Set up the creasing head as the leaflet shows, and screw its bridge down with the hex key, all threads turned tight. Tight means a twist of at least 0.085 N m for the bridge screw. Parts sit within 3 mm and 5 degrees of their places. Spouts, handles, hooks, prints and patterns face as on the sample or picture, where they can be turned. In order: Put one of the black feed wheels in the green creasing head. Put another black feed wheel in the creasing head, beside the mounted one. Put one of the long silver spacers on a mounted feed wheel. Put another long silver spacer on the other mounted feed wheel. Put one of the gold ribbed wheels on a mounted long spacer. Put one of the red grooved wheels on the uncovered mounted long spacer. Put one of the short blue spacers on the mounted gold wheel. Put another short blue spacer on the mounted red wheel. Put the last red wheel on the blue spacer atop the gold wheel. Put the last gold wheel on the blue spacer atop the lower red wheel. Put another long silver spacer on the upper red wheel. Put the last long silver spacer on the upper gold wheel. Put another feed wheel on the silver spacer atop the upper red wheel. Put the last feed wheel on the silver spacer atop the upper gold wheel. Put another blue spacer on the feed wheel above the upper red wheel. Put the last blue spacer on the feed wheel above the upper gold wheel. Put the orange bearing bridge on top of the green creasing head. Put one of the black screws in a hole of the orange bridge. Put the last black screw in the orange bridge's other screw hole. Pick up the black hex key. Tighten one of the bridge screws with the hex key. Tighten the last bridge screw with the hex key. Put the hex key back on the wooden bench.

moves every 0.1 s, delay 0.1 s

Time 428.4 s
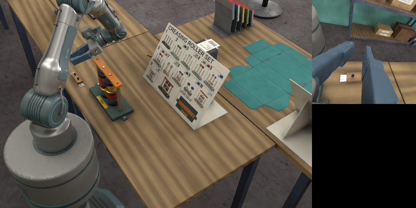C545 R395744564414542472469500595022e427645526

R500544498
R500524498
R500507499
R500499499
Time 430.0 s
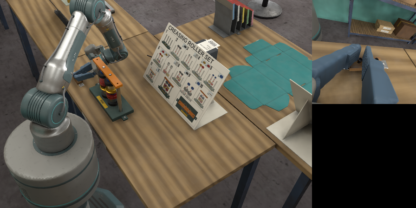C545 R396769563413542473470500595009e432660537

R500499499500500500497
hold
hold
hold
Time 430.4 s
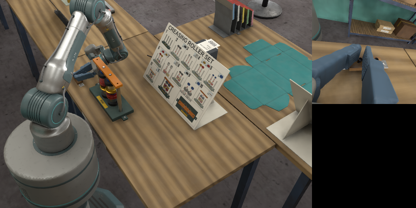C545 R396769563414542473470500595008e432660537

R500492499
R500482499
R500464499
R500448499
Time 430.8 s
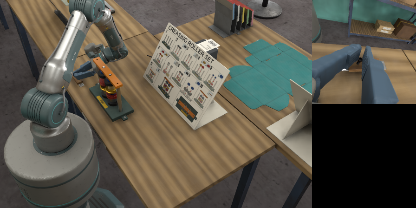C545 R396766564413542473470500595008e431658536

R500439499
R501439498
R506444493
R513450485499501501500
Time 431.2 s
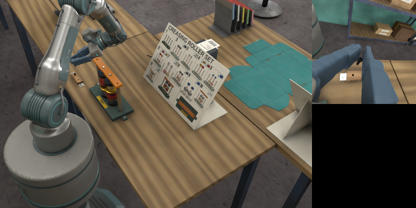C545 R396742563414543473470500595008e426643524

R525459474499504501500
R534468466500505500500
R539474461500505500500
R540478460500505501500
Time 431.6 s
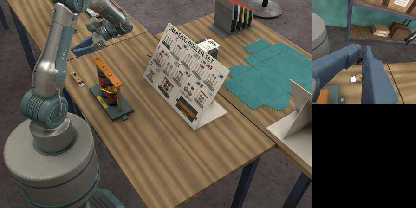C545 R406724554413543477475500597008e427632509

R540482459500505501500
R541487458500505500500
R541492458499505500500
R542497458499504500500
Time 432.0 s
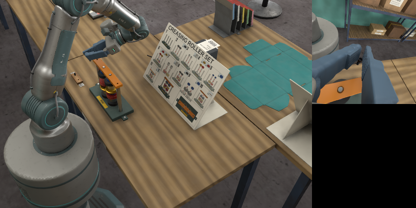C545 R423716537411543486484500599008e431627495

R542502458500504500500
R542506458500505500500
R538510461499504500500
R532513467499503500500
